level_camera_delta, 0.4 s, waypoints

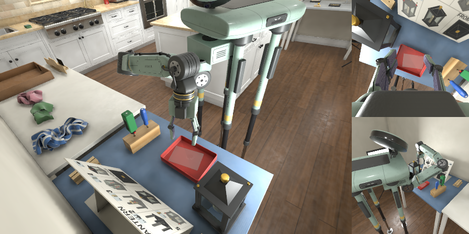R -7 469 430, -5 98 -17, -96 -1 26, 66. Base. Camera 1505, -5 66 75, 100 7 0

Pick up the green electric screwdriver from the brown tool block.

R388506619485529507500 B500500500
